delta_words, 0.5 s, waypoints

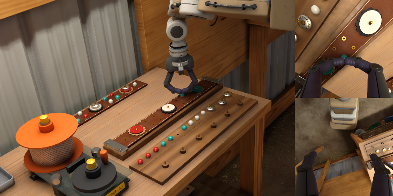R 467 413 1164, 0 100 0, -93 0 -38, 126, tips 0 -74 146, 0 74 147. L 43 677 1206, 0 100 0, -100 0 -4, 0, tips 0 8 130, 0 -6 131. Base. Camera 717, -6 49 87, 99 11 0

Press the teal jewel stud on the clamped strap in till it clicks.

R right 2 near 1 L right 2 down 23 near 2 tipaway 0 open 1t500483486i500527477 B500500500
